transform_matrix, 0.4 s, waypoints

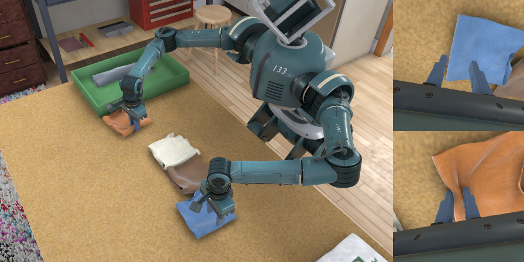R 531 -252 15, 1 -6 -100, 22 -97 6, 18. L 500 281 61, 0 -4 -100, 0 -100 4, 40. Base. Camera 871 787 999, -37 -62 -69, -86 51 1
right matrix: 0.975 0.221 0.010 0.531 0.221 -0.973 -0.061 -0.252 -0.004 0.062 -0.998 0.015; gripper: 0.018
left matrix: 1.000 0.000 -0.004 0.500 0.000 -0.999 -0.038 0.281 -0.004 0.038 -0.999 0.061; gripper: 0.040
base: 0.000 0.000 0.000

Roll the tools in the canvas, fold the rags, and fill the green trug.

right matrix: 0.975 0.223 0.008 0.532 0.223 -0.973 -0.064 -0.256 -0.006 0.064 -0.998 0.013; gripper: 0.014
left matrix: 1.000 0.000 -0.005 0.500 0.000 -0.999 -0.037 0.280 -0.005 0.037 -0.999 0.061
